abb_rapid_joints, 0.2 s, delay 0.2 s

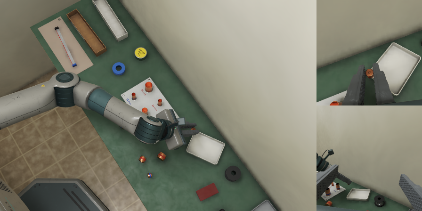R joints 5 38 59 114 -78 85 -18, 479 -538 284, 84 54 -7, 51 -82 -24, 128. L joints 67 -5 -71 83 -151 81 53, 710 -215 82, 61 -27 -75, -41 -91 -1, 16. Torso joints 691. Camera 342 -375 1338, 25 23 -94, 71 -70 2
T_ROB_R: MoveAbsJ [4.9,38.1,58.7,114.1,-78.0,85.1,-17.9], vmax, fine, tool0;
T_ROB_R: g_MoveTo 128.0;
T_ROB_L: MoveAbsJ [66.6,-4.5,-70.9,83.4,-150.8,81.4,53.1], vmax, fine, tool0;
T_ROB_L: g_MoveTo 16.2;
Set_torso [690.7];

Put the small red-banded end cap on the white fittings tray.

T_ROB_R: MoveAbsJ [4.8,38.1,58.6,114.2,-78.1,85.1,-18.0], vmax, fine, tool0;
T_ROB_L: MoveAbsJ [70.7,-12.3,-82.5,69.5,-147.5,70.6,60.3], vmax, fine, tool0;
T_ROB_L: g_MoveTo 0.0;
Set_torso [691.7];
